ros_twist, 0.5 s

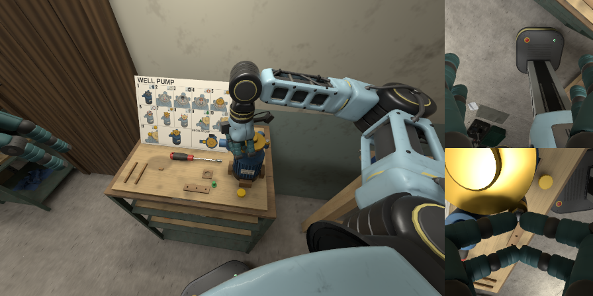R 399 -208 1009, 0 -1 -100, -99 14 0, 1, tips 19 -9 109, 19 8 109, -19 6 108, -19 -6 108. L 362 197 1205, 0 0 -100, 0 -100 0, 112, tips 19 66 131, 19 -66 131, -19 -66 131, -19 66 131. Base. Head -24 49. Camera 125 -31 1391, 60 -27 -75, -41 -91 0

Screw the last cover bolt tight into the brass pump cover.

right_twist: {linear: {x: 0.023, y: -0.030, z: -0.001}, angular: {x: -0.02, y: -0.01, z: -2.05}}
right_gripper: {position: 0.000}
right_thumb: {thumb_x: 0.000, thumb_y: 0.005, thumb_z: -0.003}
right_index: {index_x: 0.000, index_y: -0.008, index_z: -0.004}
right_middle: {middle_x: 0.000, middle_y: -0.005, middle_z: -0.004}
right_ring: {ring_x: 0.000, ring_y: 0.005, ring_z: -0.004}
left_twist: {linear: {x: 0.000, y: -0.001, z: 0.000}, angular: {x: 0.00, y: 0.00, z: 0.00}}
left_gripper: {position: 0.112}
left_thumb: {thumb_x: 0.000, thumb_y: 0.000, thumb_z: 0.000}
left_index: {index_x: 0.000, index_y: 0.000, index_z: 0.000}
left_middle: {middle_x: 0.000, middle_y: 0.000, middle_z: 0.000}
left_ring: {ring_x: 0.000, ring_y: 0.000, ring_z: 0.000}
cmd_vel: {linear: {x: 0.000, y: 0.000}, angular: {z: 0.000}}
head: {pan: 0.00, tilt: 0.00}
